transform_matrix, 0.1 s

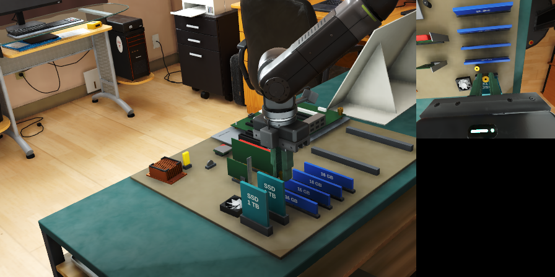R 432 216 101, 0 0 -100, -100 1 0, 14. Base. Camera -230 970 670, 69 -58 -43, -68 -73 -10
matrix: -0.006 -1.000 0.003 0.432 -1.000 0.006 -0.002 0.216 0.002 -0.003 -1.000 0.101; gripper: 0.014
base: 0.000 0.000 0.000

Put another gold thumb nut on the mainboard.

matrix: 0.077 -0.997 0.002 0.442 -0.997 -0.077 -0.003 0.201 0.004 -0.002 -1.000 0.117; gripper: 0.000
